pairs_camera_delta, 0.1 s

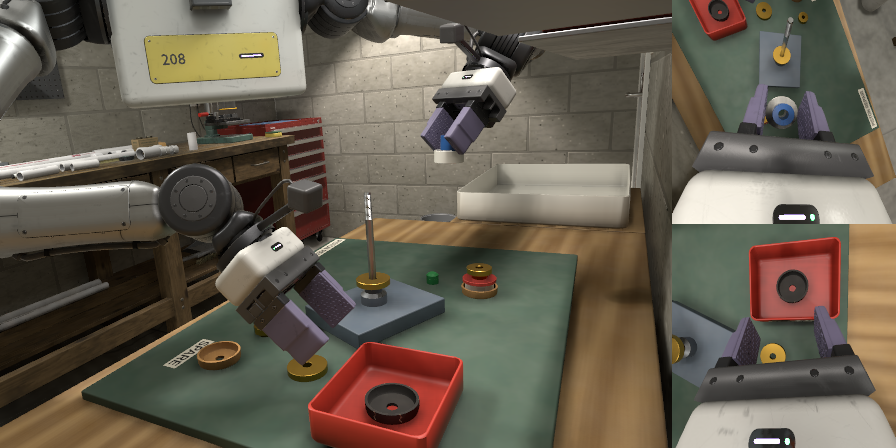R -13 101 484, 71 70 -9, -36 25 -90, 68. L 152 -119 673, -56 82 -15, -50 -18 85, 39. Base. Camera 306, -8 -97 -25

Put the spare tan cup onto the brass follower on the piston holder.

R: position x=-47 y=+4 z=+32 rotation rx=-0.1 ry=-3.6 rz=-1.0 | L: position x=+0 y=+0 z=+0 rotation rx=-0.1 ry=+0.0 rz=-0.1 grip=-5 | base forward=+0 left=+0 turn_left=+0.0
